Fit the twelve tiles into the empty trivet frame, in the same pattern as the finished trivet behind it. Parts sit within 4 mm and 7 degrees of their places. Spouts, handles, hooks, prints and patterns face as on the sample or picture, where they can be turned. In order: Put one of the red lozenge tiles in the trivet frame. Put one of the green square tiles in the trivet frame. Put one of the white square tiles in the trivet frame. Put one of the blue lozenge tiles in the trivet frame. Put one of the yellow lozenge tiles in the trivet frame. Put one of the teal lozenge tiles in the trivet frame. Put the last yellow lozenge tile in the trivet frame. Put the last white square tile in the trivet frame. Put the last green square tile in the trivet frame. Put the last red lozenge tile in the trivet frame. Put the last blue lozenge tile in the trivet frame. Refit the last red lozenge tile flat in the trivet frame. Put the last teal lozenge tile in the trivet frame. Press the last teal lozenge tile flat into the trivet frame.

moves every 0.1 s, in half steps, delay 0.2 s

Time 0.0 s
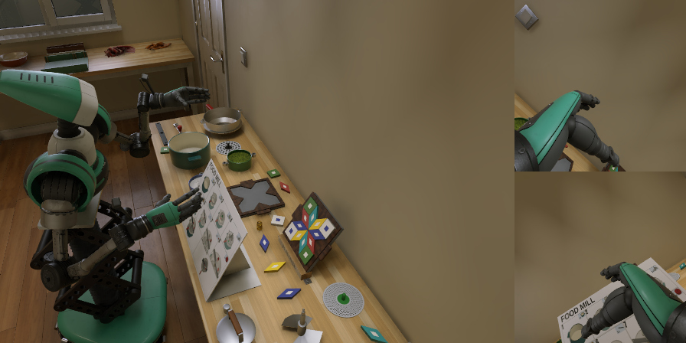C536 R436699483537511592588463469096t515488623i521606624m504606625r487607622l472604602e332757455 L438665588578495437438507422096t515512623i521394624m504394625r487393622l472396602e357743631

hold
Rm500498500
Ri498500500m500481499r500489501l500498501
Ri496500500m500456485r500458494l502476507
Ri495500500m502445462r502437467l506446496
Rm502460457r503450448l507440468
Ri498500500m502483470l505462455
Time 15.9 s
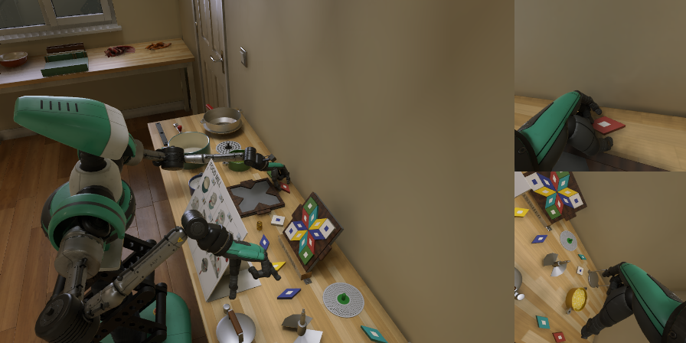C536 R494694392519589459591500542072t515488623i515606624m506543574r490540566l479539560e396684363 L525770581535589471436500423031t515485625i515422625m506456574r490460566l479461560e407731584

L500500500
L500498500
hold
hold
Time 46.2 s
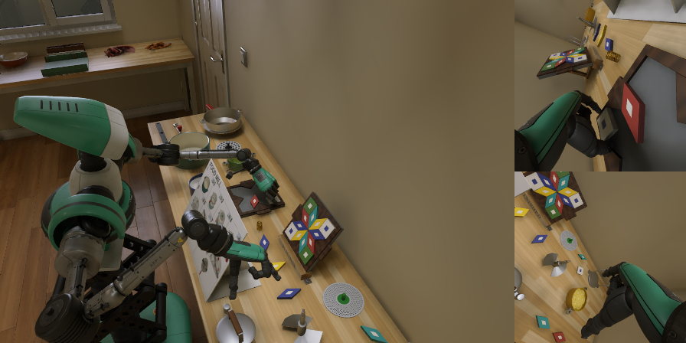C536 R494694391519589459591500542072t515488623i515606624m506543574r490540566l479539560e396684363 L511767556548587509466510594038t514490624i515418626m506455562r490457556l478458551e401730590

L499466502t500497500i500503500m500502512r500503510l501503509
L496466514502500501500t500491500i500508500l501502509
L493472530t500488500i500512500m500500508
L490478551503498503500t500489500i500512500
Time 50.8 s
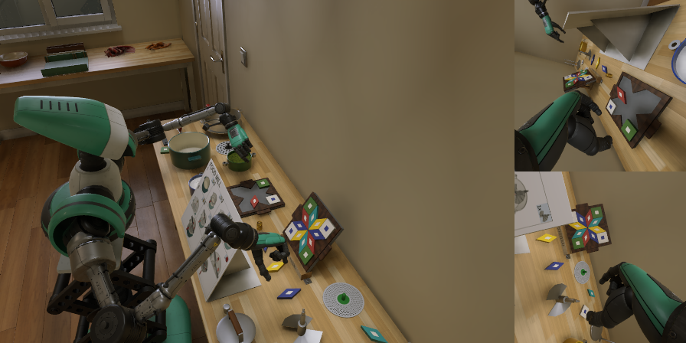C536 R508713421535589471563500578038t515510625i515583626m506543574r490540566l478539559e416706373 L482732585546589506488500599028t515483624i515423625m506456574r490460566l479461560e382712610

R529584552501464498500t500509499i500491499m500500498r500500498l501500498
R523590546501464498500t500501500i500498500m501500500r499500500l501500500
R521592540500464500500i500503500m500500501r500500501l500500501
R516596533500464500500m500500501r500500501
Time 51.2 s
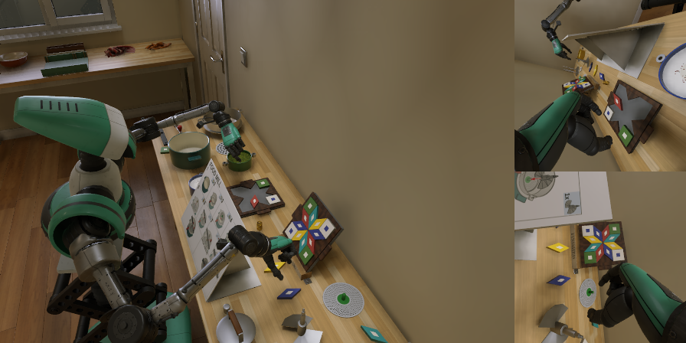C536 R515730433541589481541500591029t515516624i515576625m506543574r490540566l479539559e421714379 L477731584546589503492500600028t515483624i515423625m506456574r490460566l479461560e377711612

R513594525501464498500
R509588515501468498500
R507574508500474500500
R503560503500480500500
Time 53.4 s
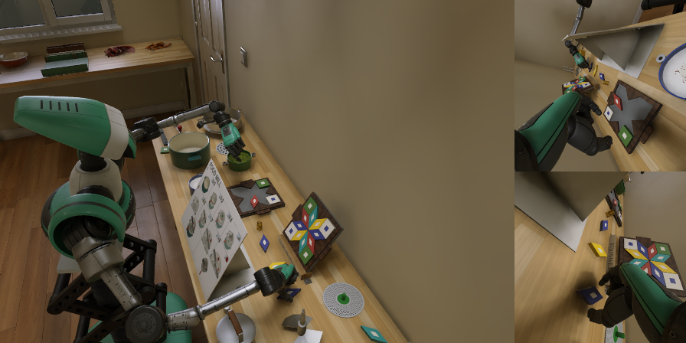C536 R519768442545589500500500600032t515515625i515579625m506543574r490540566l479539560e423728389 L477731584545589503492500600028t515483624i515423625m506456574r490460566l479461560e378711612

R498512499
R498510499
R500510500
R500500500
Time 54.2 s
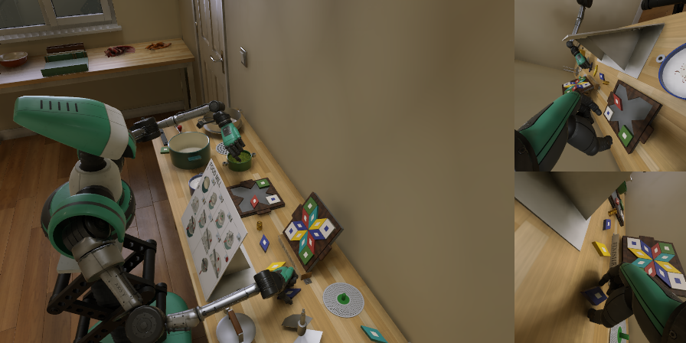C536 R519771442545589500500500600032t515514625i515579625m506543574r490540566l479539560e423729389 L477731584545589503492500600028t515483624i515423625m506456574r490460566l479461560e377711612

hold
R500498500
R500496500t500503500i500497500
Rt500509500i500491500
Rt500512500i501488500
Rt500511500i501489500
Rt501504499i501496499
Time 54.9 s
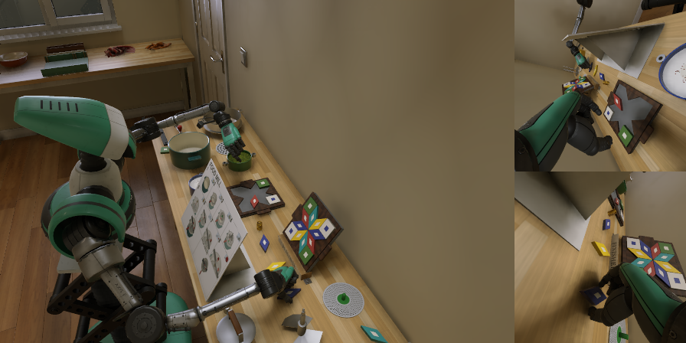C536 R519770442545589500500500600024t515520625i515573625m506543574r490540566l479539560e423728389 L477731584545589503492500600028t515483624i515423625m506456574r490460566l479461560e378711612

Rt501507498i501492498m500500498r500500497l500500498
Rt501513496i502487496m500500497l501500497
Rm500500497r500500497
R500498500t501514497i502486497m500500497r500500497l501501497
R500492500i501486497m500500497r500500497
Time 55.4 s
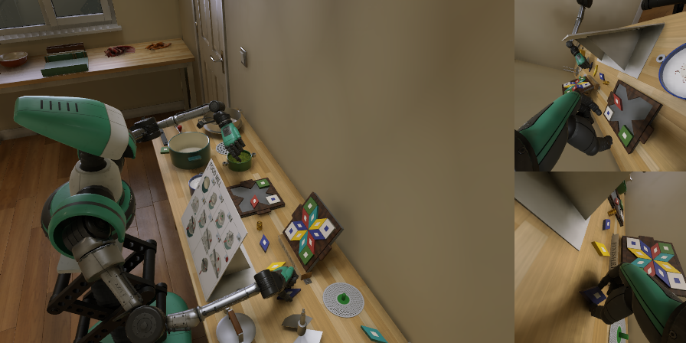C536 R519770442545589500500500600017t515524624i516569625m506543572r490540564l479539558e423728389 L477731584545589503492500600028t515483624i515423625m506456574r490460566l479461560e378711612

R500482500m500500497r500500497l500500498
R500474500m500500497r500500497l500500498
R500470500
R500478500m500500497r500501497l500501498
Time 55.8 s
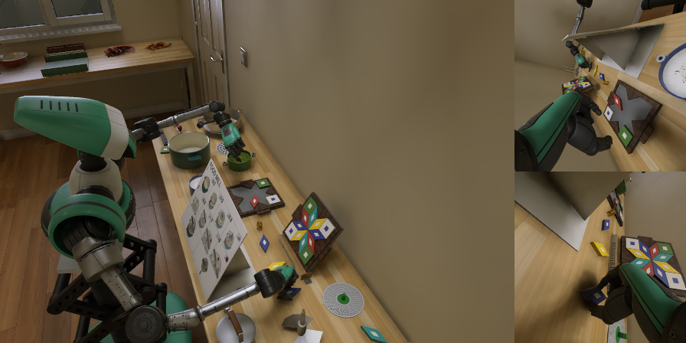C536 R520769442545589500500500600017t515525624i515569625m506543569r490540561l479540555e423728389 L477731584545589503492500600028t515483624i515423625m506456574r490460566l479461560e378711612

hold
Rm500500497l500501498
hold
R498496499m500501498r499501499l500501499
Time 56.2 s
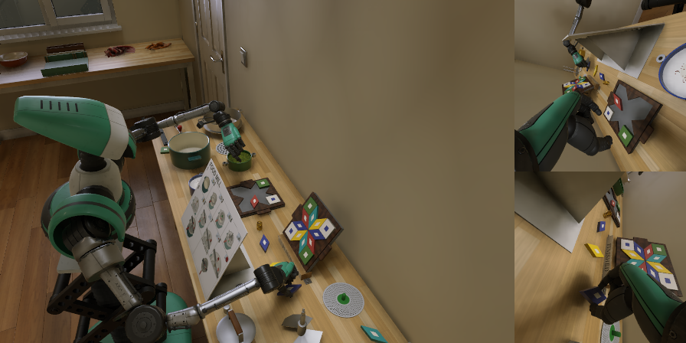C536 R520765442545589500500500600017t515525624i515569625m506544565r490541557l479541552e424727388 L477731584545589503492500600028t515483624i515423625m506456574r490460566l479461560e378711612

R497486501500504500500
R499470502500510500500
R500450500500516500500m500501500r500502499
R500434500500520500500
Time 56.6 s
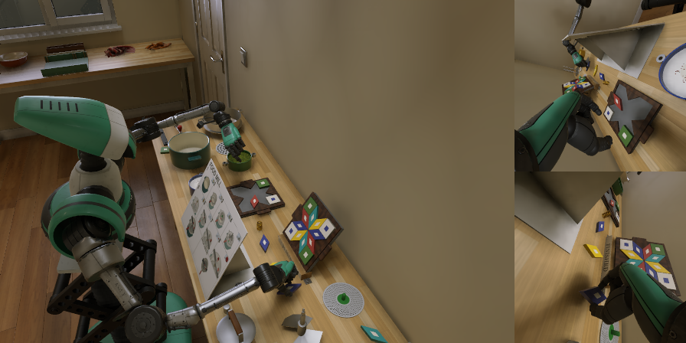C536 R519763442545589499502500600017t515525624i515569625m506544563r490542556l478542551e424727388 L477731584545589503492500600028t515483624i515423625m506456574r490460566l479461560e378711612

R500416500500526500500
R502400501500530500500
R503392499500534500500
R503394497500534500500
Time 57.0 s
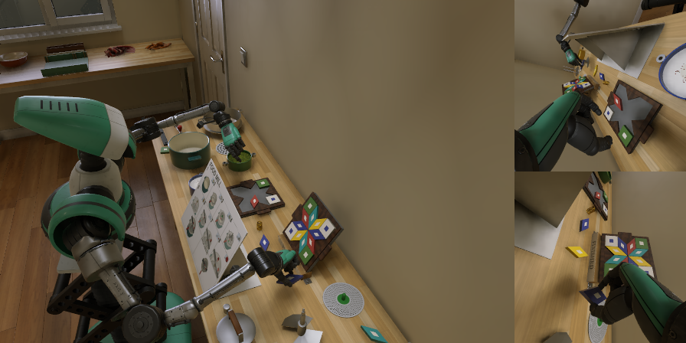C536 R520749442545589492518500598018t515525624i515569625m506545563r490543556l478542551e424723386 L477731584545589503492500600028t515483624i515423625m506456574r490460566l479461560e378711612

R506404496500530500500
R507418494500526500500
R507438494500520500500
R504454495500514500500
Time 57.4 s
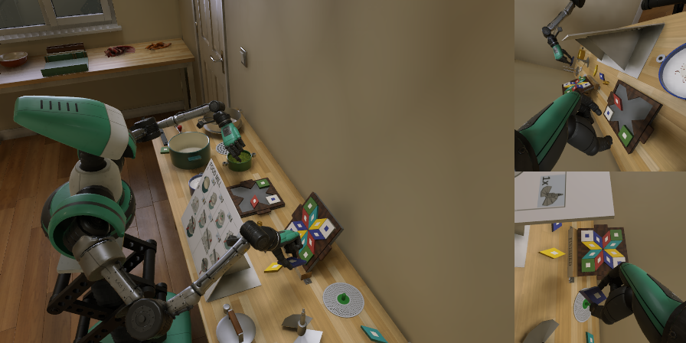C536 R521728441542589482539500592018t515525624i515569625m506545563r490543556l478542551e428717386 L477731584545589503492500600028t515483624i515423625m506456574r490460566l479461560e378711612

R503476497
hold
hold
hold
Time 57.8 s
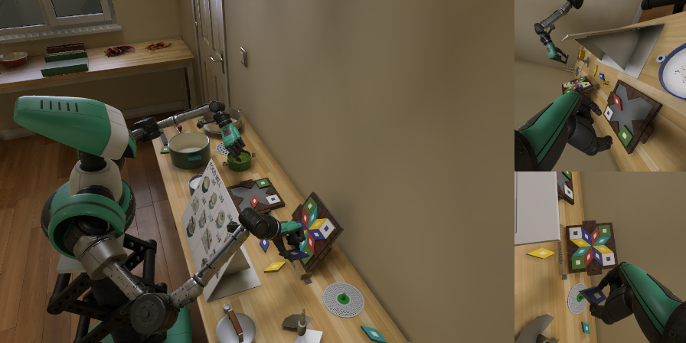C536 R522720440540589478547500588018t515525624i515569625m506545563r490543556l478542551e431713388 L477731584545589503492500600028t515483624i515423625m506456574r490460566l479461560e378711612

hold
R498498499 B500503501
B499509502
B497516503
B496522504
B495528506
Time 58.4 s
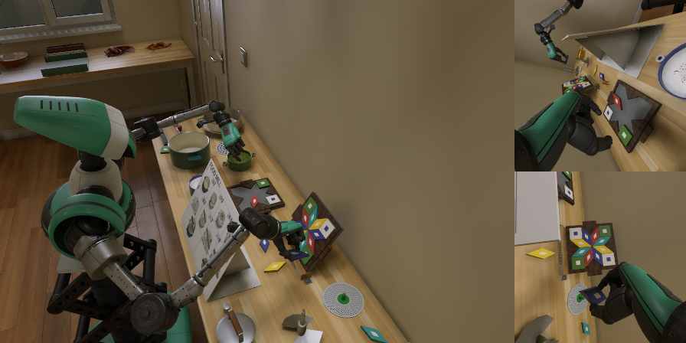C536 R522721441540589479546500589018t515525624i515569625m506545563r490543556l478542551e431713389 L476731585545589504492500600028t515483624i515423625m506456574r490460566l479461560e377711613

B495534507
B493540508
Rt500514497i502486496 B493545509
B492549510
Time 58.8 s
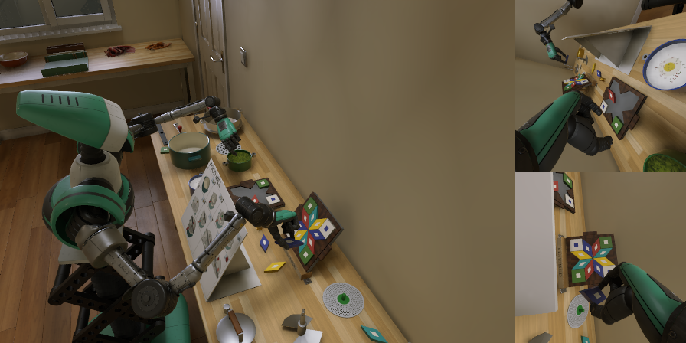C536 R518720454540589479545500589018t515525624i515569625m506545563r490543556l478542551e429713401 L471731598545589504490500600028t515483624i515423625m506456574r490460566l479461560e371711624

B491553511
B490556511
B490559512
B490560512
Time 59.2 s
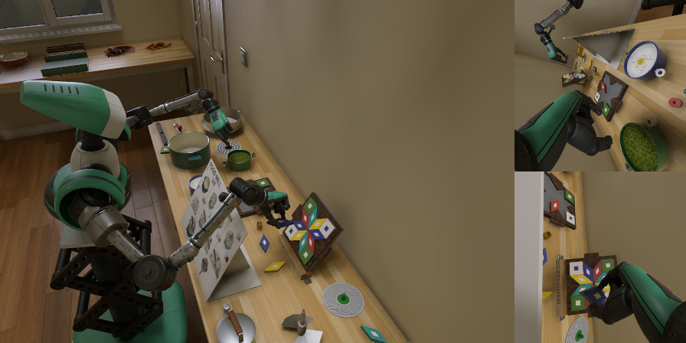C536 R513720478541589480543500590018t515524624i515568625m506545563r490543556l478542551e425713421 L461731620545589505488500599028t515483624i515423625m506456574r490460566l479461560e361711643

B490562513
B490562513
B489562513
B489561512
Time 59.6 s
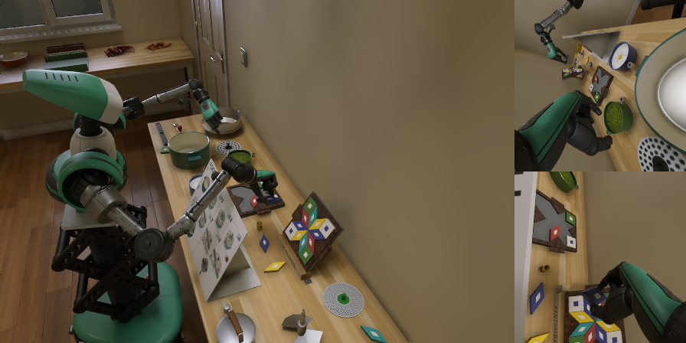C536 R504720507542589482539500592018t515524624i515568625m506545563r490543556l478542551e418713447 L448731647545589507484500599028t515483624i515423625m506456574r490460566l479461560e347711666

B490559512
B491557511
B491554511
B491550510
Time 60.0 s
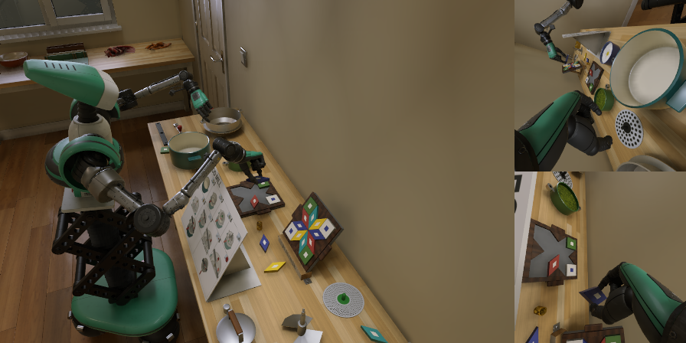C536 R495720536542589483536500593018t515524624i515568625m506545563r490543556l478542551e411713473 L433731674545589508481500598028t515483624i515423625m506456574r490460566l479461560e332711690

B492545510
B493541508
B494536507
B495530506
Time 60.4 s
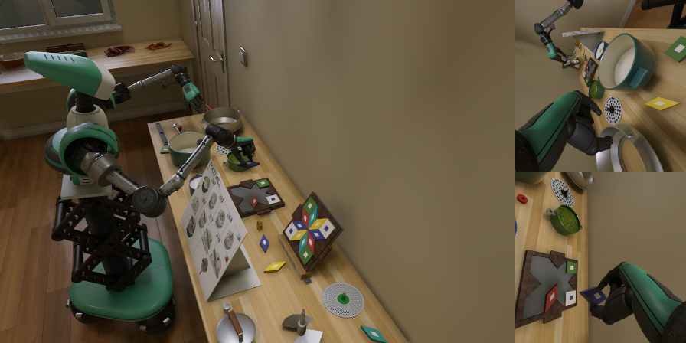C536 R486720560543589484533501594018t515524624i515568625m506545563r490543556l478542551e404713495 L421731696544589510478501598028t515483624i515423625m506456574r490460566l479461560e319711709

B497523505
B498517504
B498510502
hold
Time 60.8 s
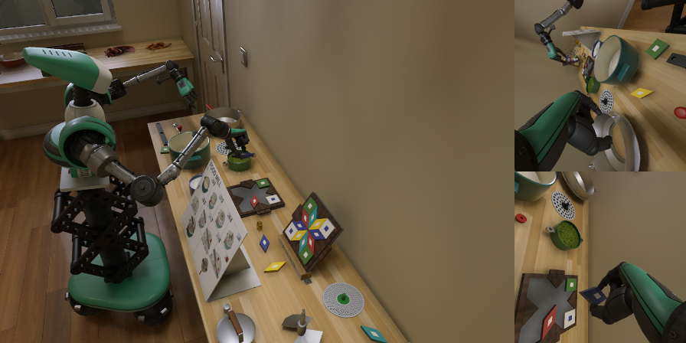C536 R480720575543589485532501595018t515524624i515568625m506545563r490543556l478542551e400713508 L412731710544589510476501597028t515483624i515423625m506456574r490460566l479461560e310711720

hold
hold
hold
hold
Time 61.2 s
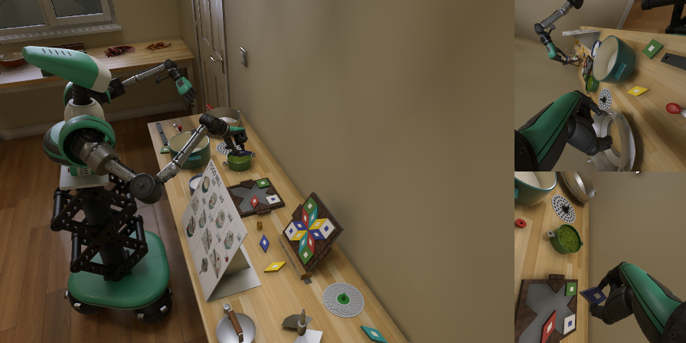C536 R479720577543589485531500595018t515524624i515568625m506545563r490543556l478542551e399713510 L411731712544589511476500597028t515483624i515423625m506456574r490460566l479461560e309711722

hold
hold
hold
R503504499500504500500
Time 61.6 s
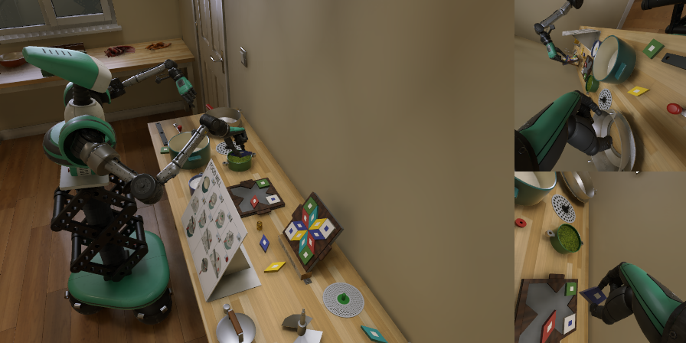C536 R479720577543589485531500595018t515524624i515568625m506545563r490543556l478542551e399713510 L411731712544589511476500597028t515483624i515423625m506456574r490460566l479461560e309711722

R505510498500508500500
R507522499500514500500
R510530498500520500500
R512540499500526500500
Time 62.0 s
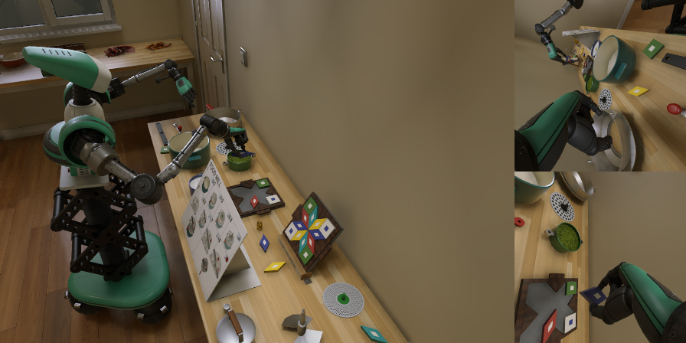C536 R480721577543589484534500594018t515524624i515568625m506545563r490543556l478542551e399714510 L411731712544589511476500597028t515483624i515423625m506456574r490460566l479461560e309711722

R512548499500532500500
R511556500500534500500
R509558500501536498500
R509558500501538498500
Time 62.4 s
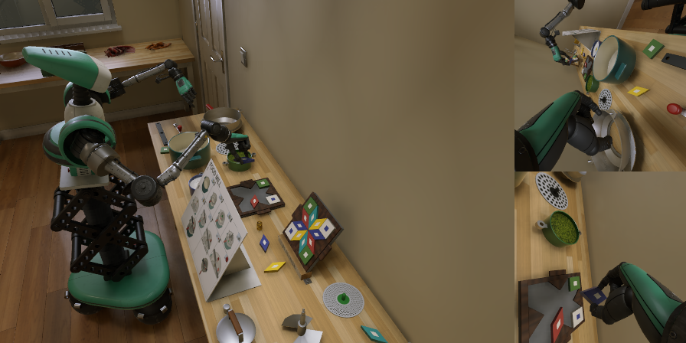C536 R482729576539589477550501587018t515524624i515568625m506545563r490543556l478542551e398717511 L411731712544589511476500597028t515483624i515423625m506456574r490460566l479461560e309711722

R509558500500538500500
R506560501500536500500
R506558501498536499500
R506558501498536499500
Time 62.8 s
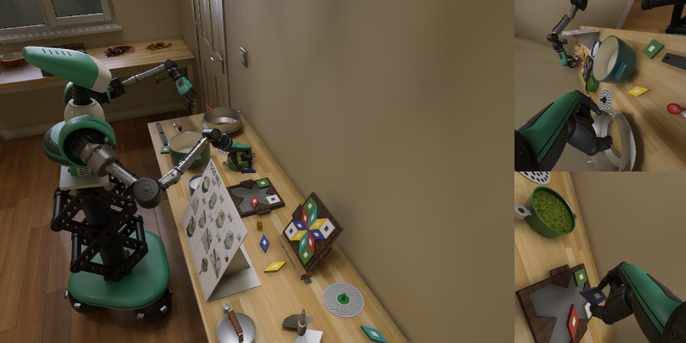C536 R484741576532589468571500571018t515524624i515568625m506545563r490543556l478542551e398721515 L411731712544589511476500597028t515483624i515423625m506456574r490460566l479461560e309711722

R505556502500536500500
R504552502500532500500
R502542501500528500500t502515497i502487497
R501532498500522500500
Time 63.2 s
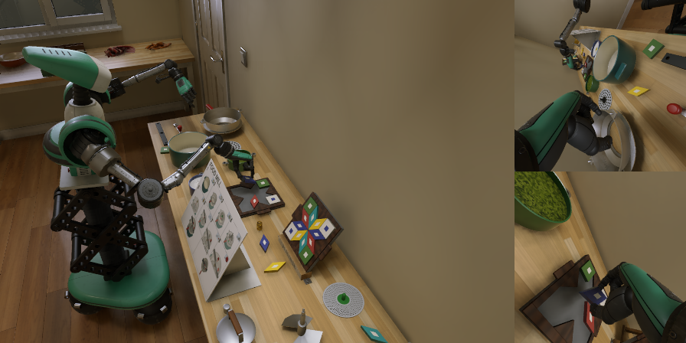C536 R485754576522589461587501550018t515524624i515568625m506545563r490543556l478542551e398726520 L411731712544589511476500597028t515483624i515423625m506456574r490460566l479461560e309711722

R500524500501516498500
R500514500
R499504502498502499500
hold
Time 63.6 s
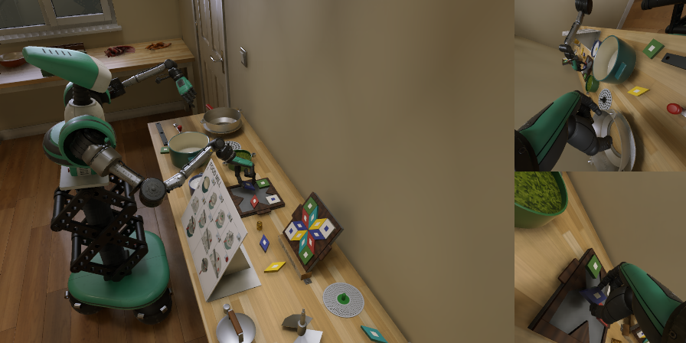C536 R485761575516589458594500535018t515525624i515569625m506545563r490543556l478542551e398729525 L411731712544589511476500597028t515483624i515423625m506456574r490460566l479461560e309711722

R500498500
hold
R498506495
R497512492501500503500
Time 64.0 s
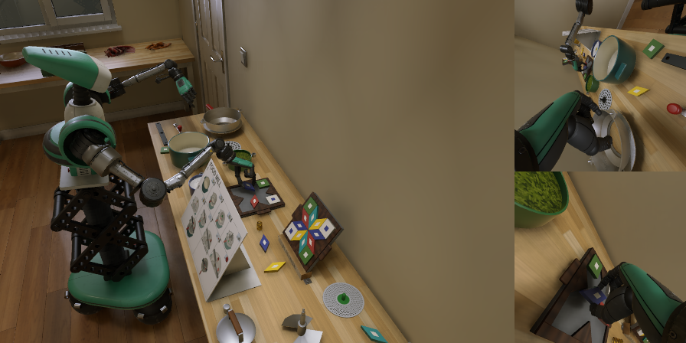C536 R485762576515589457594500534018t515525625i515569625m506545563r490543556l478542551e398730526 L411731712544589511476500597028t515483624i515423625m506456574r490460566l479461560e309711722

R498518495
R498520499
R499518502
R500512500
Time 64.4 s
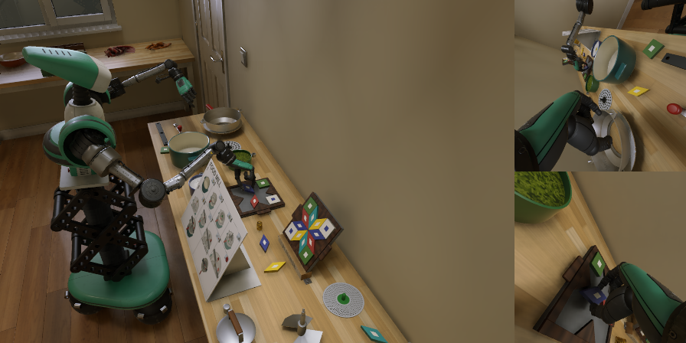C536 R484765574514589457594501534018t515525625i515569625m506545563r490543556l478542551e397730525 L411731712544589511476500597028t515483624i515423625m506456574r490460566l479461560e309711722

R499506502
R498504504t501510498i501489498
Rt500504499i500496499
R499500502t500499500i500501500
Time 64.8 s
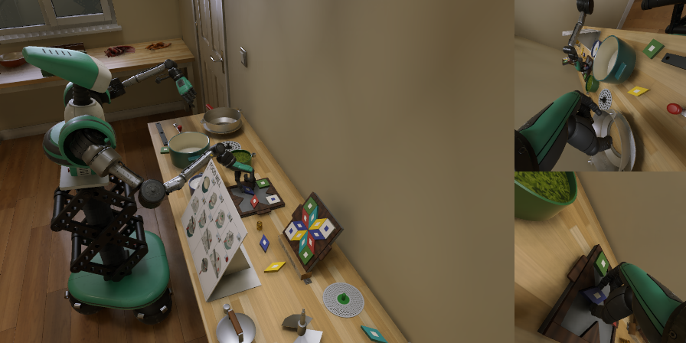C536 R484767575514589457594501534018t515525625i515569625m506545563r490543556l478542551e397731525 L411731712544589511476500597028t515483624i515423625m506456574r490460566l479461560e309711722

Rt500499500
Rt500498500i500502500
Rt500498500i500502500
Rt500496500i500504500m500499502r500499501l500499501
Rm500499505r500499502
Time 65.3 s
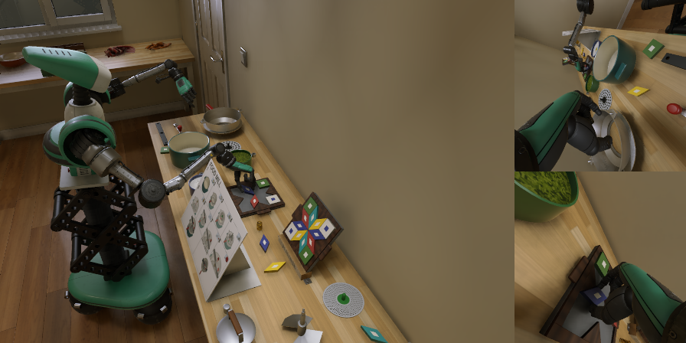C536 R484767575514589457594501534021t515522625i515571626m506545563r490543556l478542551e397731526 L411731712544589511476500597028t515483624i515423625m506456574r490460566l479461560e309711722

Rt500498500m500500506r500498506l501498505
Rm500500506r500499504l501499503
R500498500m500500506r500499506l501498504
R500490500m500499505r500499505l500499504 L498500495500504500500
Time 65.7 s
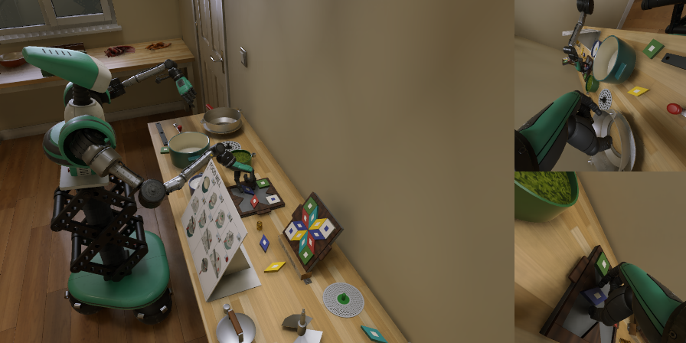C536 R484767575514589457594501534026t515519625i515575626m506544567r490542558l478540553e397731526 L411731712544589511476500597028t515483624i515423625m506456574r490460566l479461560e309711722

R500480500 L497502488500510500500
R500472500r500500502 L496506479500516500500
R500466500t500498500i500502500r500500501l501500501 L495510472500522500500
R498458499500494500500 L493518466500528500500
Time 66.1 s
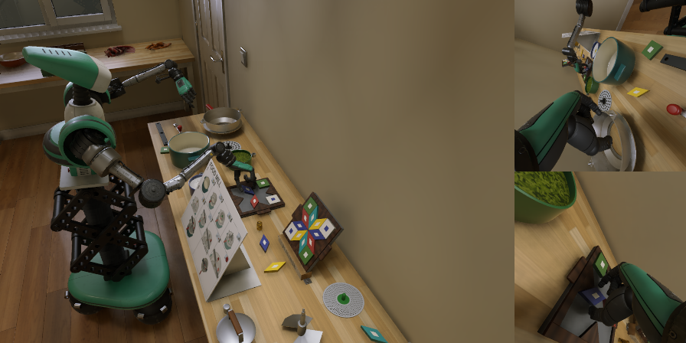C536 R484766575515589457594501534026t515519625i515575626m506544574r490540565l478539558e397731526 L411731711544589509479500598028t515483624i515423625m506456574r490460566l479461560e309711722

R499452497500486500500e505480480 L493524462500534500500
R496442498500478500500e504476471 L492532459500538500500
R495430498500474500500 L492534459500538500500
R489416495500468500500 L493538462499538502500
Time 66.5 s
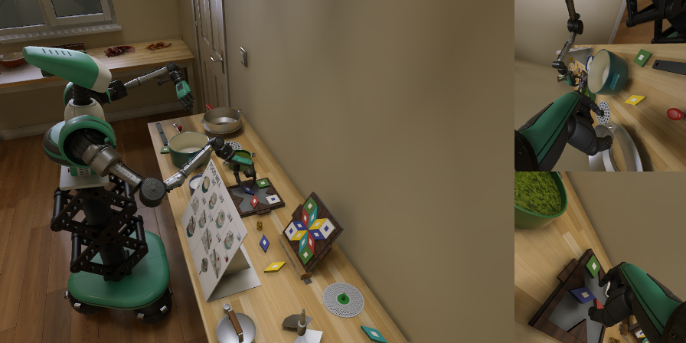C536 R484758575516589458592501538028t515517625i515577626m506544574r490540566l479539559e398728524 L409735704546589501497500600028t515483624i515423625m506456574r490460566l479461560e312714721

R485408493500464500500 L494538464499538502500
R484404493500464500500 L495542467500540500500
R480404491502464501500 L496546470500540500500
R475406491502464501500 L496548474500538500500
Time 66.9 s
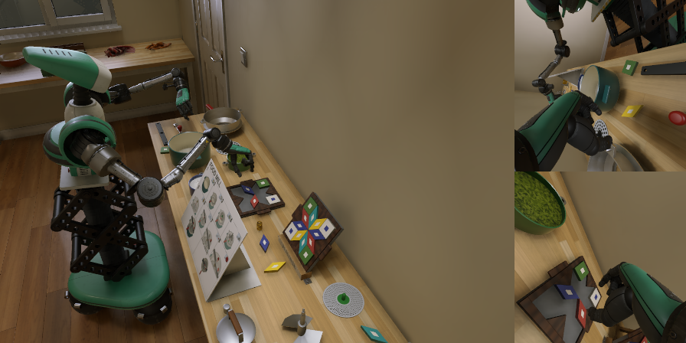C536 R483741575526589463582501558028t515517625i515577626m506544574r490540566l479539559e399722517 L408742695544589488524501597028t515483624i515423625m506456574r490460566l479461560e317718719

R472408490500462500500 L496548479500538500500
R468408488499462502500 L497550481500538500500
R465410486499464502500 L499550487500538500500
R460414486502466501500 L500548491502534501500
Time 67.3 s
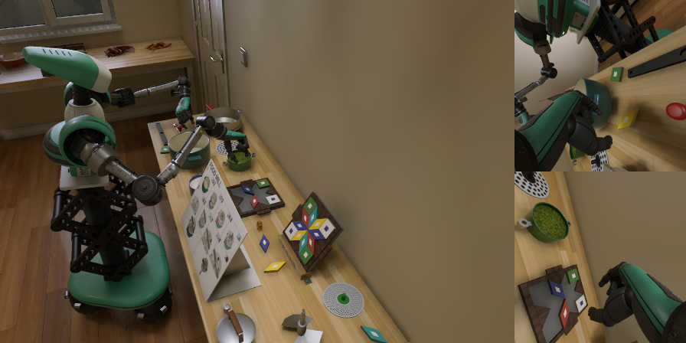C536 R479722573535589471564500577028t515517625i515577626m506544574r490540566l479539559e399716512 L407752689539589476550501586028t515483624i515423625m506456574r490460566l479461560e323722716

R458420486502466501500 L501542494502528501500
R459430484499468502500 L501532498500522500500e523496493
R463444485499474502500 L501522498500516500500e517490497
R468462488501480503500 L500512500500510500500
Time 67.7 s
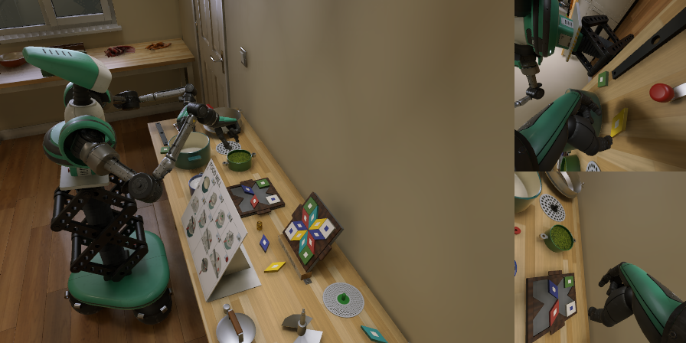C536 R471705571541589481542500591028t515517625i515577626m506544574r490540566l479539559e399710508 L407762687532589468570501572028t515483624i515423625m506456574r490460566l479461560e330724712

R474474490502486501500
R485488493
R494496499500498500500
hold
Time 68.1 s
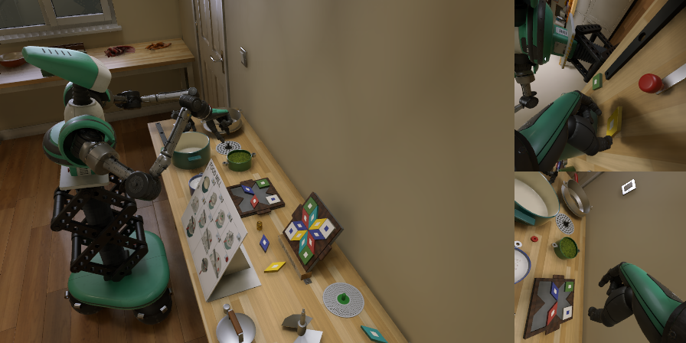C536 R464696569543589488528500596028t515517625i515577626m506544574r490540566l479539559e398707506 L407765687530589465575501566028t515483624i515423625m506456574r490460566l479461560e332723711

hold
L501506503502498501500
L503516503502496501500
L502522501
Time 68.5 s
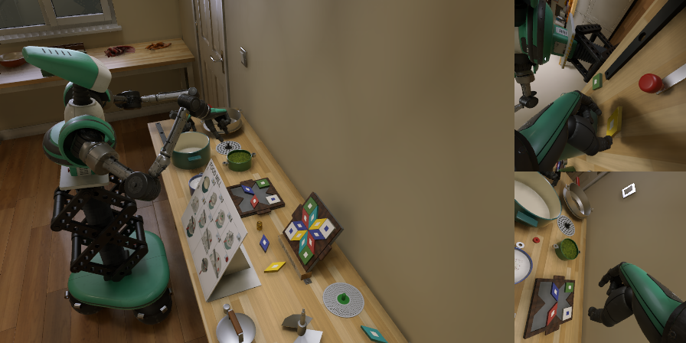C536 R464695569543589488527500596028t515517625i515577626m506544574r490540566l479539559e398707506 L407765687530589465575501566028t515483624i515423625m506456574r490460566l479461560e332723711

L500522500t500498500i500502500
L500518500t500495500i501504500r500500499
L502512501t500498500i500502500r500500499
L500506500t500496500i500503500
